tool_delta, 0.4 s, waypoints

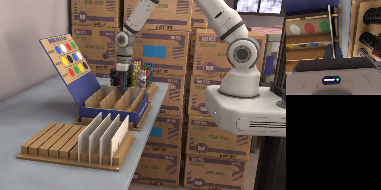R -73 373 1367, 0 100 0, 18 0 98, 13. Base. Camera 447, 1 28 96, 100 -4 0

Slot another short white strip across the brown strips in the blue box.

R499497469500500500500 B500500500
